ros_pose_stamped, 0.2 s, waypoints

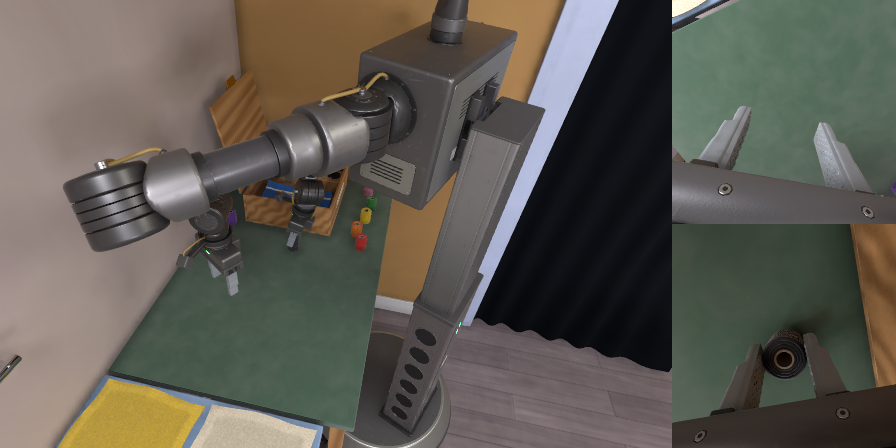R 397 49 44, 24 10 -97, 38 -92 0, 37. L 291 416 243, 0 0 -100, 98 -19 0, 60. Base. Camera -243 804 969, 40 -64 -65, -82 -57 6
right_pose: {position: {x: 0.3969, y: 0.0491, z: 0.0444}, orientation: {x: -0.972, y: -0.194, z: -0.129, w: 0.025}}
right_gripper: {position: 0.0368}
left_pose: {position: {x: 0.2908, y: 0.4157, z: 0.2430}, orientation: {x: 0.771, y: 0.636, z: -0.002, w: 0.001}}
left_gripper: {position: 0.0602}
base: {forward: 0.0000, left: 0.0000, turn_left: 0.000}

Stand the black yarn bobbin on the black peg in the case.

right_pose: {position: {x: 0.3970, y: 0.0493, z: 0.0453}, orientation: {x: -0.972, y: -0.194, z: -0.128, w: 0.025}}
right_gripper: {position: 0.0286}
left_pose: {position: {x: 0.2911, y: 0.4158, z: 0.2431}, orientation: {x: 0.771, y: 0.636, z: -0.002, w: 0.001}}
